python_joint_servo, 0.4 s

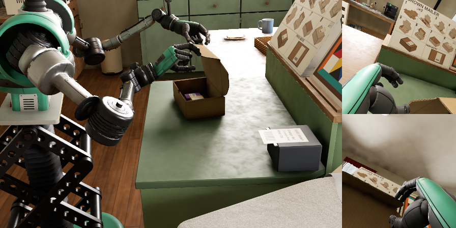R joints 58 44 -82 126 -54 -80 100, 524 -66 195, 95 7 -30, 30 -8 95, 37, tips 15 23 124, 23 74 125, 6 75 125, -10 40 66, -21 40 59. L joints 39 41 -12 96 76 -57 43, 613 192 189, 13 -86 -50, -99 -14 -1, 43, tips 15 -17 124, 23 -76 125, 6 -76 125, -10 -40 66, -22 -39 59. Torso joints 245. Base. Camera 230 -1260 567, 16 90 -42, 98 -19 -5
right.servo_j([1.011, 0.777, -1.439, 2.201, -0.942, -1.401, 1.744])
right.gripper.move(0.037)
right.move_thumb(0.015, 0.023, 0.124)
right.move_index(0.023, 0.074, 0.125)
right.move_middle(0.006, 0.075, 0.125)
right.move_ring(-0.010, 0.040, 0.066)
right.move_little(-0.021, 0.040, 0.059)
left.servo_j([0.680, 0.716, -0.212, 1.682, 1.328, -0.991, 0.758])
left.gripper.move(0.043)
left.move_thumb(0.015, -0.017, 0.124)
left.move_index(0.023, -0.076, 0.125)
left.move_middle(0.006, -0.076, 0.125)
left.move_ring(-0.010, -0.040, 0.066)
left.move_little(-0.022, -0.039, 0.059)
torso.move(0.245)
base.move(0.000, 0.000, 0.000)

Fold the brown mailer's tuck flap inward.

right.servo_j([0.995, 1.003, -1.287, 2.389, -0.553, -1.288, 1.840])
right.gripper.move(0.039)
right.move_thumb(0.015, 0.020, 0.124)
right.move_index(0.023, 0.074, 0.126)
right.move_middle(0.006, 0.073, 0.124)
right.move_ring(-0.010, 0.041, 0.066)
left.gripper.move(0.044)
left.move_index(0.024, -0.075, 0.125)
left.move_middle(0.007, -0.076, 0.125)
left.move_ring(-0.010, -0.041, 0.066)
left.move_little(-0.021, -0.039, 0.059)
